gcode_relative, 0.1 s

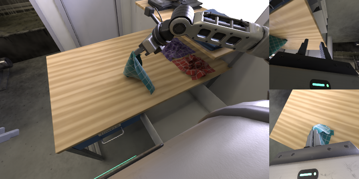R 478 -227 1040, 56 36 -74, 54 -84 0, 2. L 369 292 974, 52 -32 -79, 53 85 0, 40. Base. Head -26 54. Camera 106 -32 1345, 52 -25 -81, -43 -90 0

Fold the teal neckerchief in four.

T1 G91 G1 X6.5 Y7.2 Z15.1 A0.5 B-0.9 C-1.5 S0.0
T2 G91 G1 X1.6 Y-6.1 Z1.0 A-0.4 B-0.9 C0.4 S36.8
